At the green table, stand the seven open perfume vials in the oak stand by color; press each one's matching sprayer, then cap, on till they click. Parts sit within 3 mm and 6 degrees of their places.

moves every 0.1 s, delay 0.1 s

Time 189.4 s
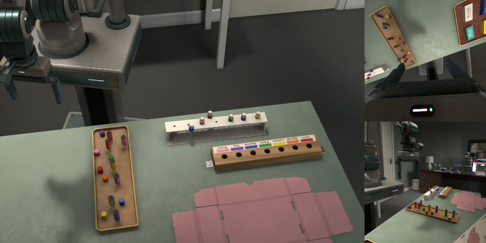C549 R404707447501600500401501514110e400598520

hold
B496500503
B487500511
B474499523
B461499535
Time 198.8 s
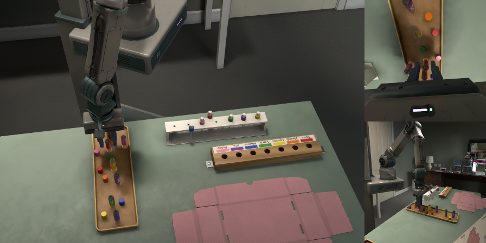C549 R441765455500600500401500486028e463627489

hold
hold
R501492500
R502479500500500500494
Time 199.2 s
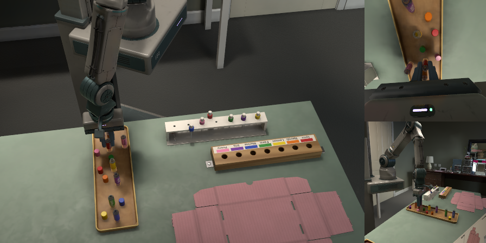C549 R441764455500600500401500486014e463627490

R509464500
R520455501
R534457501
R546467501
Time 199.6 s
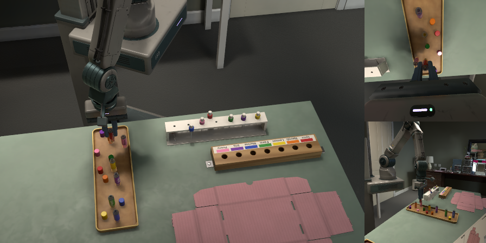C549 R448748455500600499401500486014e471617501

R554481500
R558491500
R560498500
R561500500
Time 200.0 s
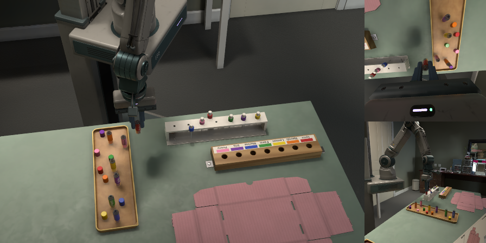C549 R471743455500600499401500486014e483615509

R561500500
R561500500
R560500500
R560500500
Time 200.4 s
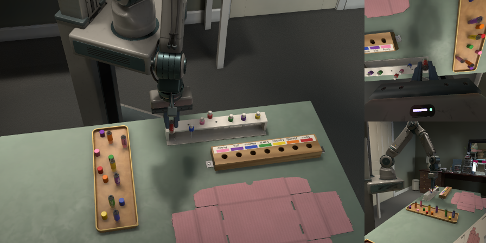C549 R495743455500600499401500486014e495617513

R560500499e532512510
R561500500
R561500500
R560500500
